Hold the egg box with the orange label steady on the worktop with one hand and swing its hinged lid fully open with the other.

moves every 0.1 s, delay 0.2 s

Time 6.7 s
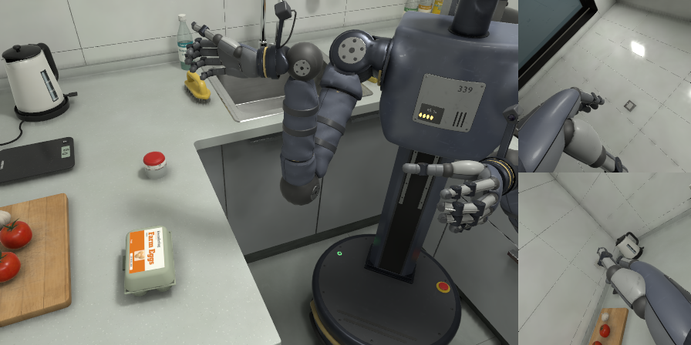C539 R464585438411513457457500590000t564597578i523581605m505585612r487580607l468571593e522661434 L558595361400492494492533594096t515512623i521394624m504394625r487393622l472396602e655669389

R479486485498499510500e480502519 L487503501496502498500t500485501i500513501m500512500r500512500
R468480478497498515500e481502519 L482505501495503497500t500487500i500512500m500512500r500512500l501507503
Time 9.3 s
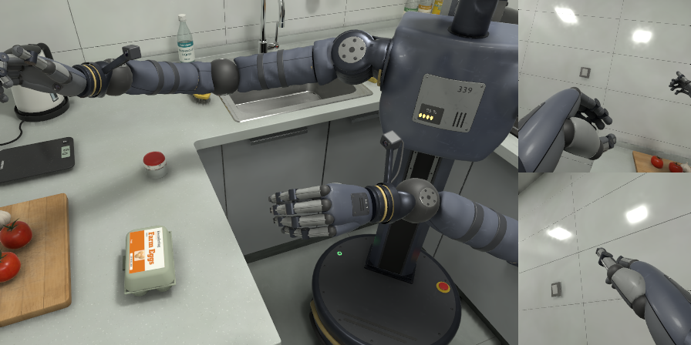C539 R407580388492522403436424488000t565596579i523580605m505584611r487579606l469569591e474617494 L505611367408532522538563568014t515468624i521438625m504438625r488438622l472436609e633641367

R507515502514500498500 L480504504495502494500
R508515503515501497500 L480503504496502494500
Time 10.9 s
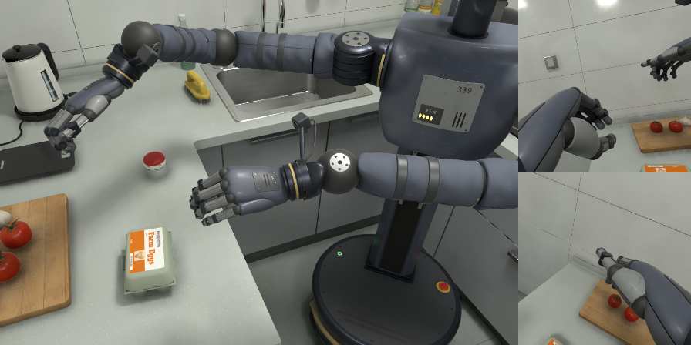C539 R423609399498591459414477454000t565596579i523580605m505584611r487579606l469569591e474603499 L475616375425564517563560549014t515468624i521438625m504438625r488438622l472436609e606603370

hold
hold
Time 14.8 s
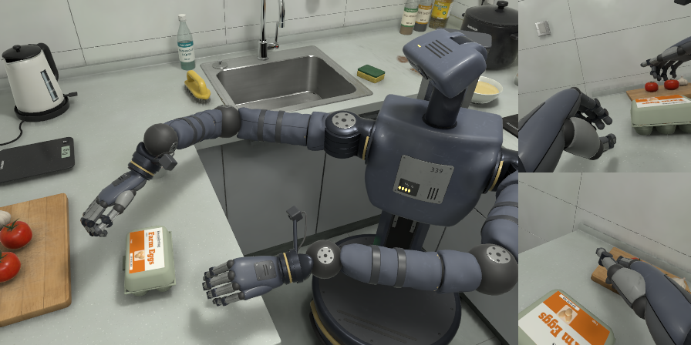C539 R423665399498591459414477454000t565596579i523580605m505584611r487579606l469569591e474657500 L475671375425564517563560549014t515468624i521438625m504438625r488438622l472436609e606658370

R507517486508505501500
R509524482511506501500
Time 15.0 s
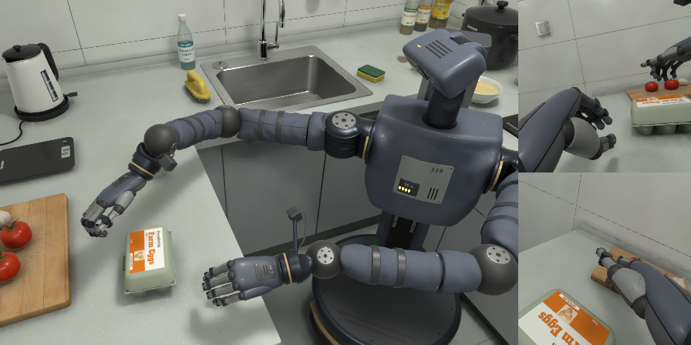C539 R423665399498592460414478454000t565596579i523580605m505584611r487579606l469569591e474657499 L475671375425564517563560549014t515468624i521438625m504438625r488438622l472436609e606658370

R509528484509505501500
R508528490505503500500
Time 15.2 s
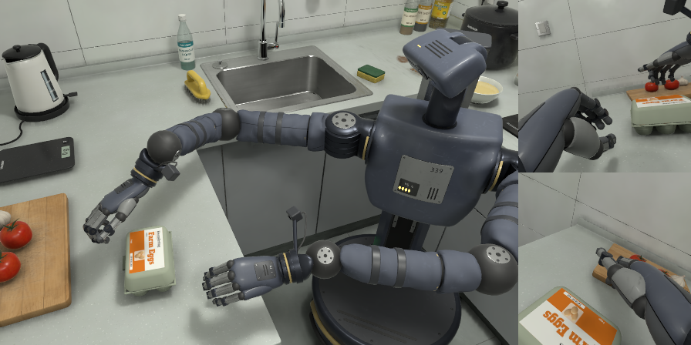C539 R424669396496594465412480456000t565596579i523580605m505584611r487579606l469569591e473658495 L475671375425564517563560549014t515468624i521438625m504438625r488438622l472436609e606658370

R508520496
R510512498
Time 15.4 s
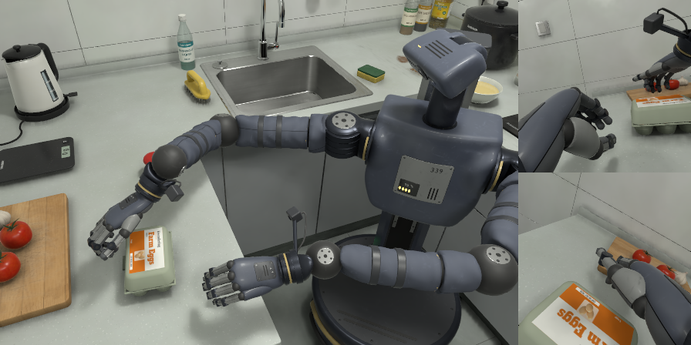C539 R426675393494596473411482458000t565596579i523580605m505584611r487579606l469569591e472659491 L475671375425564517563560549014t515468624i521438625m504438625r488438622l472436609e606658370

R512505499
R513502500
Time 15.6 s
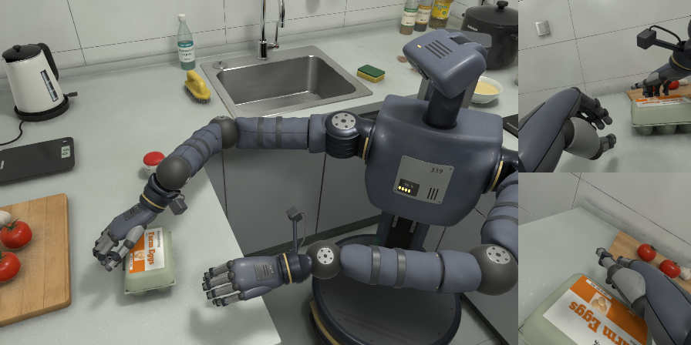C539 R428680392494596474410483459000t565596579i523580605m505584611r487579606l469569591e472660490 L475671375425564517563560549014t515468624i521438625m504438625r488438622l472436609e606658370

R512500500500498500500
R512500499500496500500
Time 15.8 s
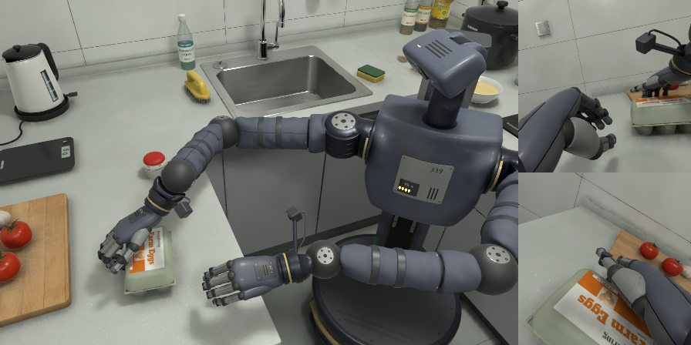C539 R431681391494596474410483459000t565596579i523580605m505584611r487579606l469569591e472660491 L475671375425564517563560549014t515468624i521438625m504438625r488438622l472436609e606658370

R512499499500496500500l500499499
R512499499500496500500
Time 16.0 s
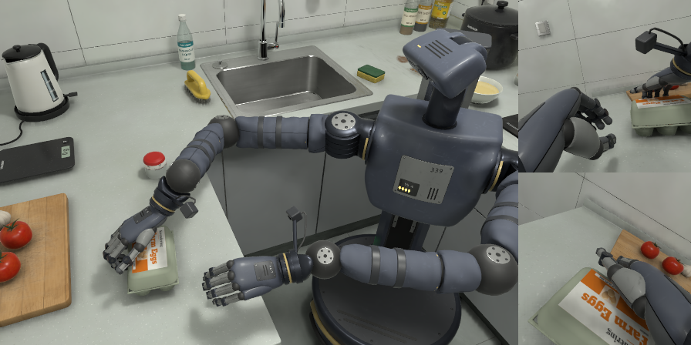C539 R433682391494596474411483458000t565596579i523581605m505584611r487579606l469569591e472660492 L475671375425564517563560549014t515468624i521438625m504438625r488438622l472436609e606658370

R512500500500495500500
R511500500500495500500
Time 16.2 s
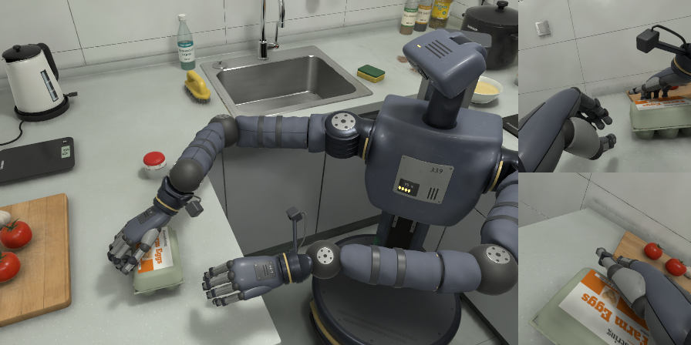C539 R436682391495596474412483455000t565596579i523581605m505584611r487579606l468569591e473660493 L475671375425564517563560549014t515468624i521438625m504438625r488438622l472436609e606658370

R509499500500495500500
R506498500500496500500
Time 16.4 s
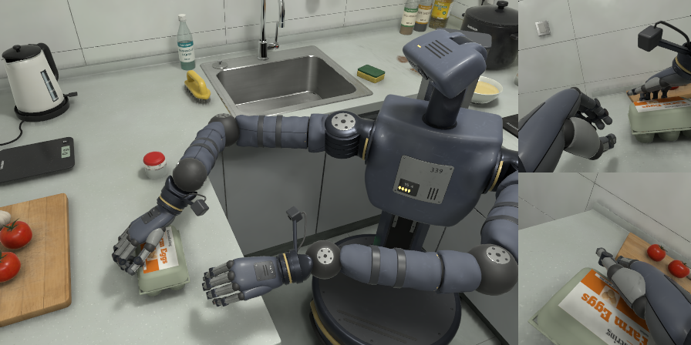C539 R438682391496596473414483452000t565596579i523581605m505584611r487579606l468569591e473660494 L475671375425564517563560549014t515468624i521438625m504438625r488438622l472436609e606658370

R497495502499497500500
R488493503498498499500l500500501
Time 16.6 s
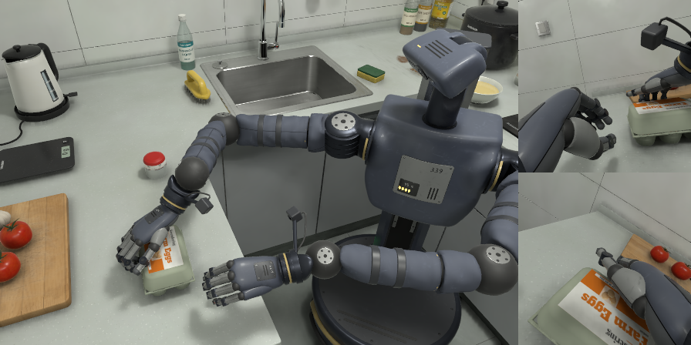C539 R440681391497596473416483449000t565596579i523581605m505584611r487579606l468569591e473660495 L475671375425564517563560549014t515468624i521438625m504438625r488438622l472436609e606658370

R479492508495499498500
R476493512491499496500
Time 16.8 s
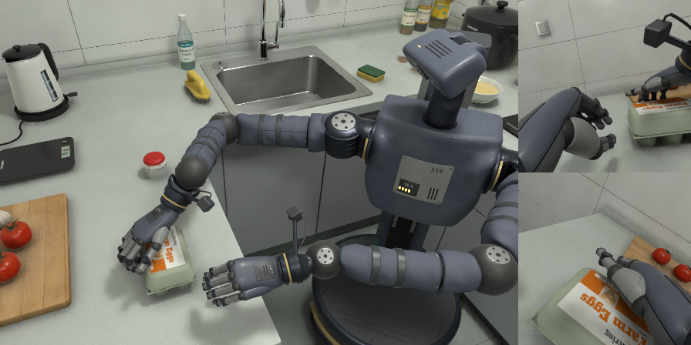C539 R440681391497596473417483447000t565596579i523580605m505584611r487579606l469568591e473660495 L475671375425564517563560549014t515468624i521438625m504438625r488438622l472436609e606658370

R480496511491499496500
R487497507494499498500
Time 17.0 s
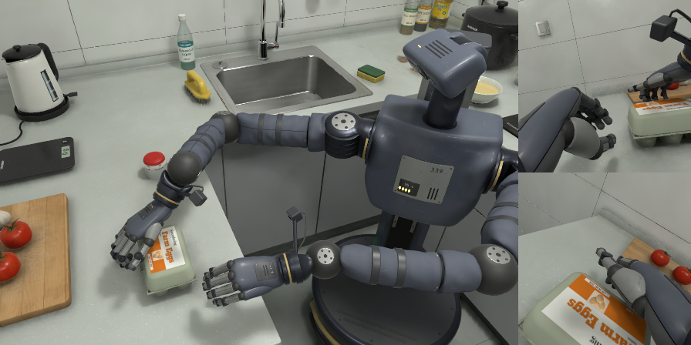C539 R434678393500595468417482447000t565596579i523580605m505584611r487579606l469569591e474659499 L475671375425564517563560549014t515468624i521438625m504438625r488438622l472436609e606658370

R494498503
R498499501499500500500
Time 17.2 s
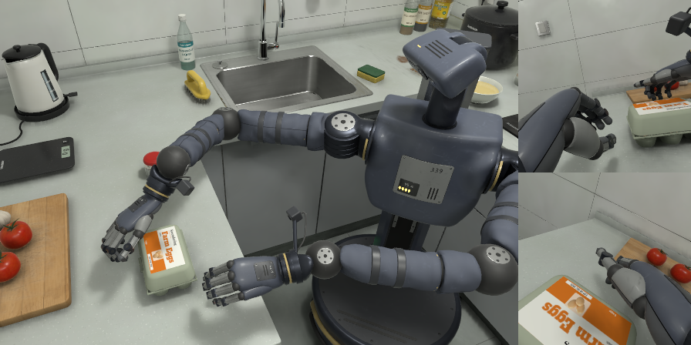C539 R431678395503593463417481447000t565596579i523580605m505584611r487579606l469569592e474659500 L475671375425564517563560549014t515468624i521438625m504438625r488438622l472436609e606658370

hold
hold
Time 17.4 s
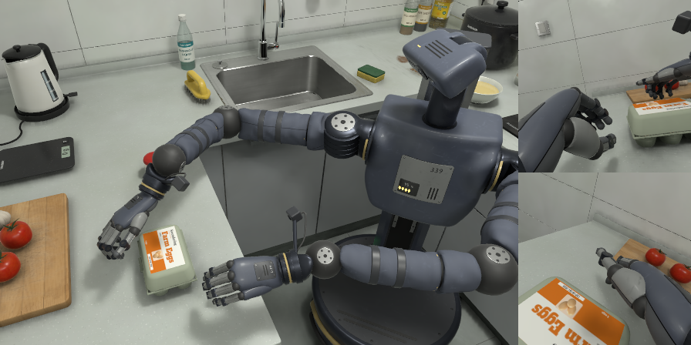C539 R429677396503592461417481447000t565596579i523580605m505584611r487579606l469569592e474658502 L475671375425564517563560549014t515468624i521438625m504438625r488438622l472436609e606658370

R501500500 L497502501
L494506503500501500500
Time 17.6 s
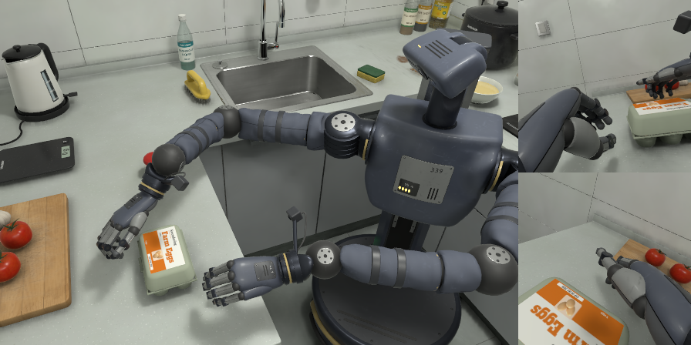C539 R429677396503592461417480447000t565596579i523580605m505584611r487579606l469569592e474658502 L475671375425564517563560549014t515468624i521438625m504438625r488438622l472436609e606658370

R500501500501499499500 L488512506501503500500
R501502500501498498500 L483517507502503500500
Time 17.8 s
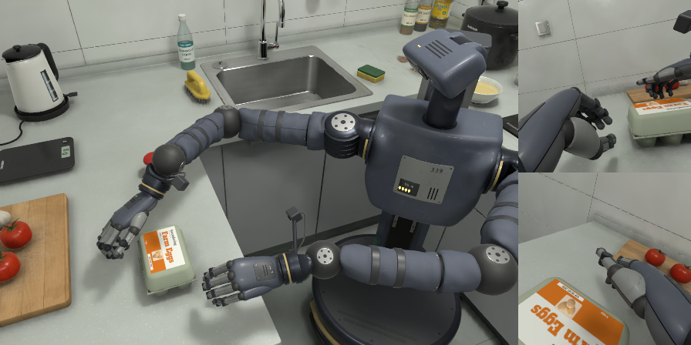C539 R430677396503592461417480447000t565596579i523580605m505584611r487579606l469569592e474658502 L475672375425564517563560549014t515468624i521438625m504438625r488438622l472436609e606658371

R501503500502497498500 L483517509501503500500
R502504500503497497500 L486514509501503500500
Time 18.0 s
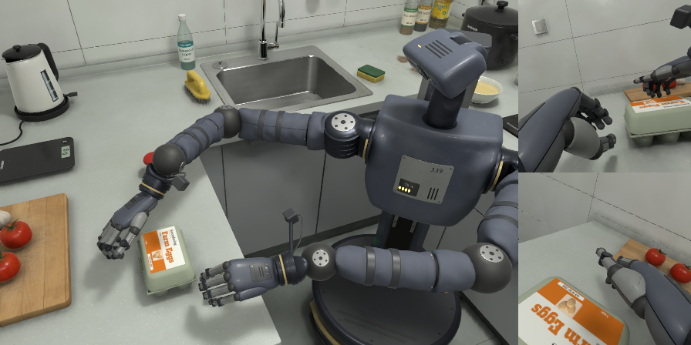C539 R430678396504592461418481447000t565596579i523580605m505584611r487579606l469569592e474659501 L472674376426564519564560548014t515468624i521438625m504438625r488438622l472436609e603659373

R502504500503497496500 L491510507
R502505500503496496500 L496506504
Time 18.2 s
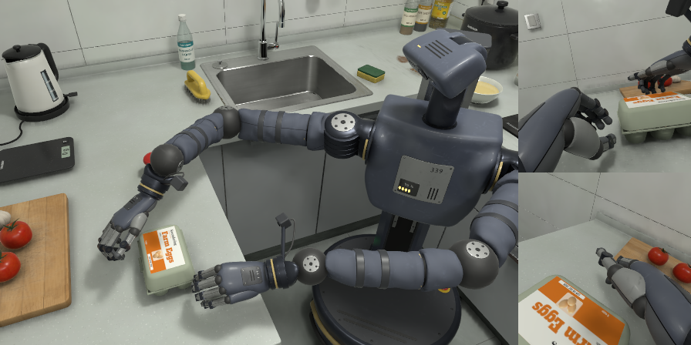C539 R430678396506593463419483445000t565596579i523580605m505584611r487579606l469569592e474659501 L468678378426564521565559547014t515468624i521438625m504438625r488438622l472436609e599661376

R502505500503496496500 L499504503500500500500
R502504500503496496500 L499504502
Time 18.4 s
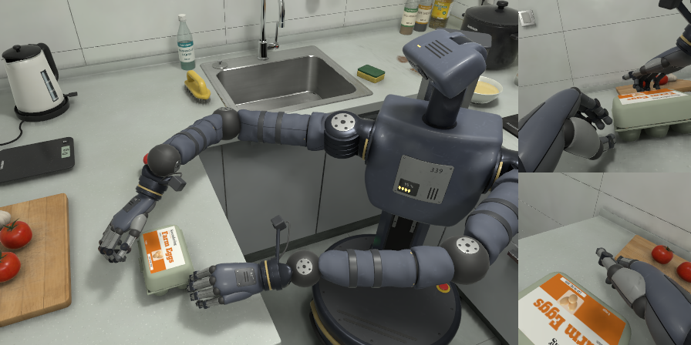C539 R430679396510593465419487442000t565596579i523580605m505584611r487579606l469569592e474659500 L466680380427564523566559547014t515468624i521438625m504438625r488438622l472436609e597661379

R502503500502497497500 L499505503
R501502501501498498500 L499505502i500501500
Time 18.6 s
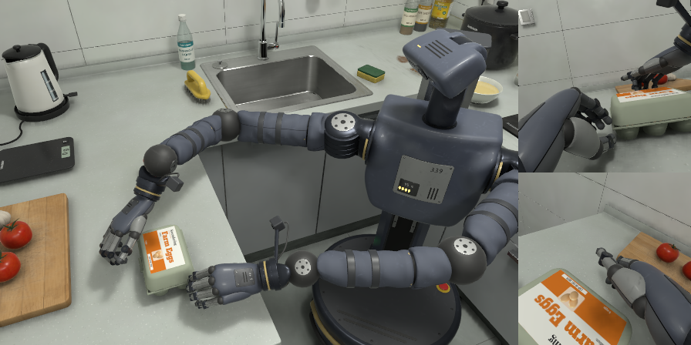C539 R431681396515594468421492439000t565596579i523580605m505584611r487579606l469569592e473659498 L466682380427564523566559547014t515468624i521438625m504438625r488438622l472436609e597663379

R500501501501499499500 L500504502
R500501500 L500504502i500502500
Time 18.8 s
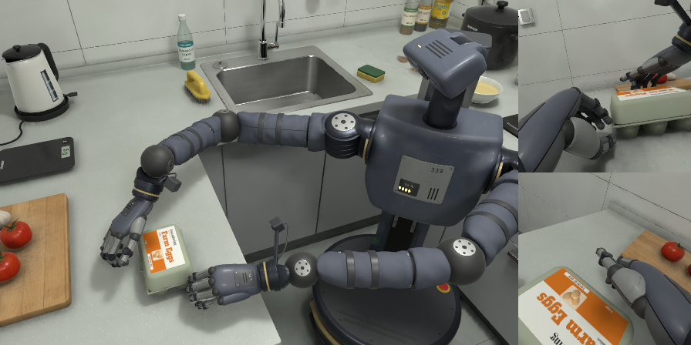C539 R432681396517594469422494437000t565596579i523580605m505584611r487579606l469569592e473659497 L465682381427564523566559547014t515468624i521438625m504438625r488438622l472436609e596663380

L499504501
Li500504499
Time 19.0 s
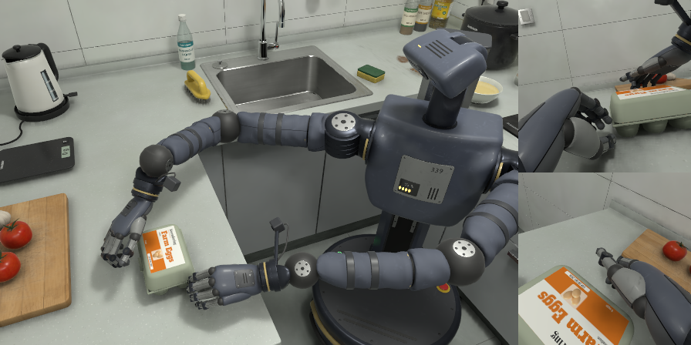C539 R432681396518594470423495437000t565596579i523580605m505584611r487579606l469569592e473660497 L466683381426564523566559547015t515468624i521437626m504438625r488438622l472436609e597664380

hold
Li500504499
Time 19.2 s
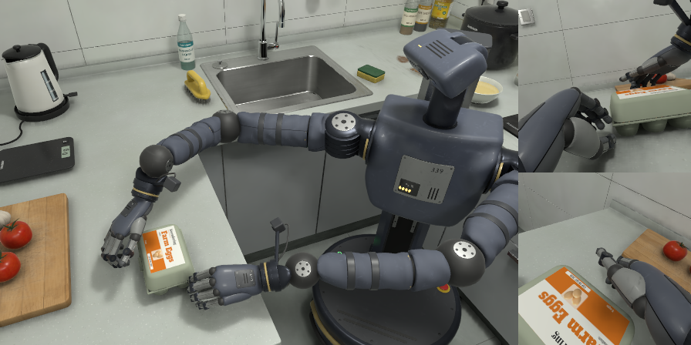C539 R432682396518594470423495437000t565596579i523580605m505584611r487579606l469569592e473660497 L466683381426563523565559547015t515468624i521437626m504438625r488438622l472436609e597665380

Li500505499
hold
R499501500
R500502501 Li499506498
R501505501501499499500
R503509501502498498500
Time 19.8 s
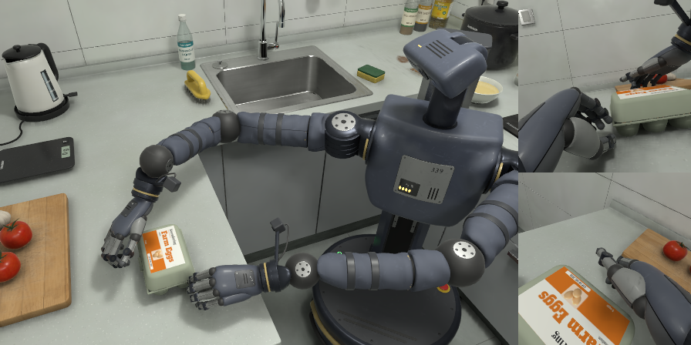C539 R432682396518594470423495437000t565596579i523580605m505584611r487579606l469569592e473660497 L466683381426563523565559547015t515468624i522437626m504438625r488438622l472436609e597665380

R504511501502498498500 L499504502i499507498
R504510501502499498500
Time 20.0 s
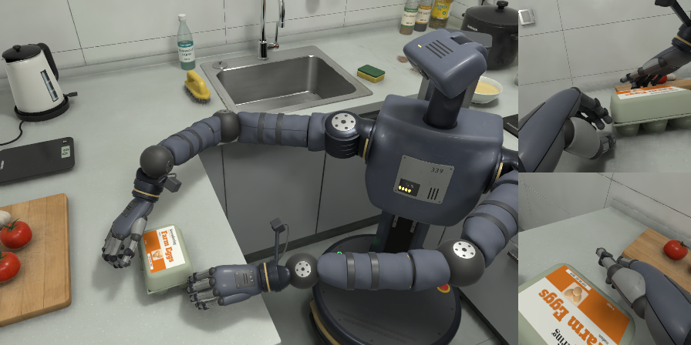C539 R432682397519594471423496436000t565596579i523580605m505584611r487579606l469569592e473660497 L466683381426563523565559547015t515468624i521437626m504438625r488438622l472436609e597665380

R505507502501499498500
R506504502 Li500508498
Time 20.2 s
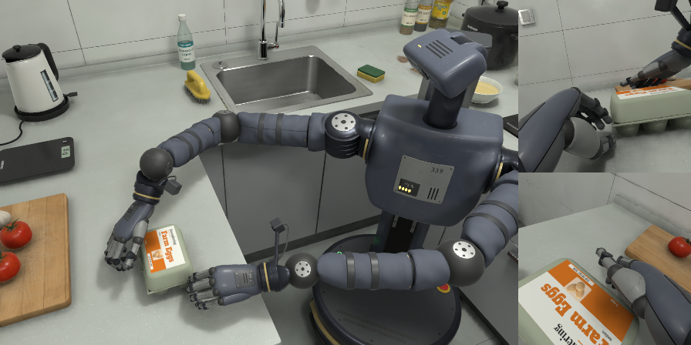C539 R433685397521594473424498435000t565596579i523580605m505584611r487579606l469569592e473660497 L466683381426563523565559547015t515468624i521437626m504438625r488438622l472436609e597665380

R505500502
R504497502
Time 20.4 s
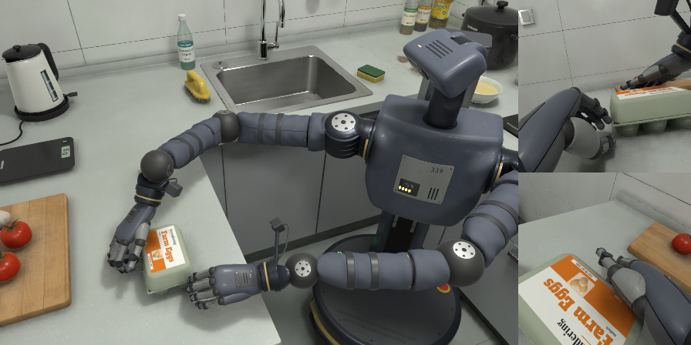C539 R435687397522594474425500434000t565596579i523580605m505584611r487579606l469569592e474660499 L466683381426563523565559547015t515468624i521437626m504438625r488438622l472436609e597665380

R503494501 Li500509498
R502490501
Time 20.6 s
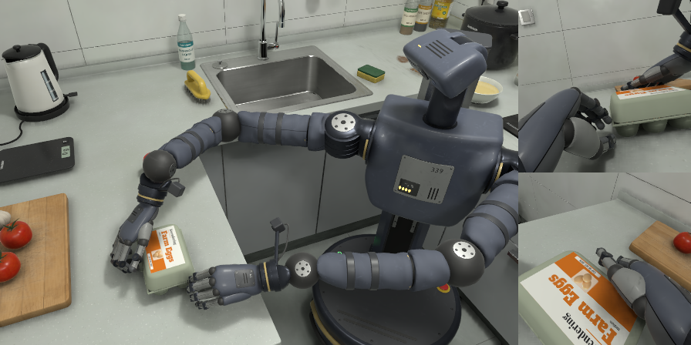C539 R436686398522594474425500434000t565596579i523580605m505584611r487579606l469569592e474660499 L466683381426563523565559547015t515468624i521437626m504438625r488438622l472436609e597665380

R503485501 Li499509497
R504480502 Li499509497
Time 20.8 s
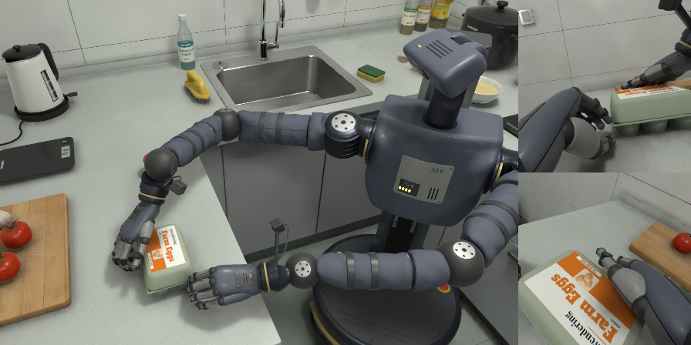C539 R436685398522594474425500434000t565596579i523580605m505584611r487579606l469569592e474660499 L466683381426563523565559547015t515468624i521437626m504438625r488438622l472436609e597665380

R508476503500500501500
R513473504 L499504502
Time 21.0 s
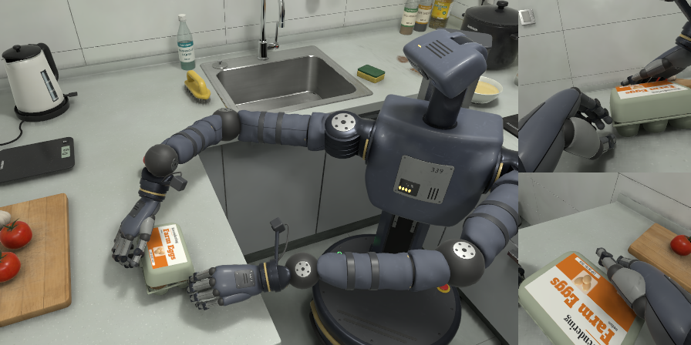C539 R437681398522594474425500434000t565596579i523580605m505584611r487579606l469569592e474659499 L466683381426563523565559547015t515468624i521437626m504438625r488438622l472436609e597665380

R517472506498501502500 Li499510497
R521474508497502503500
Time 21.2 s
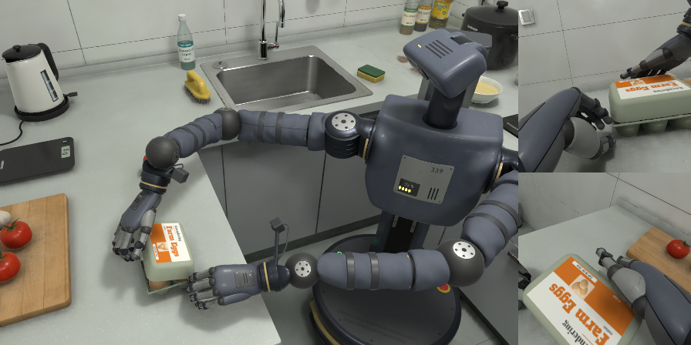C539 R439677399522594474425499434000t565596579i523580605m505584611r487579606l469569592e474658499 L465683381426563523565559547015t515468624i521438626m504438625r488438622l472436609e597665380

R525478510497502504500
R527481510497502504500 L499504502i500510497
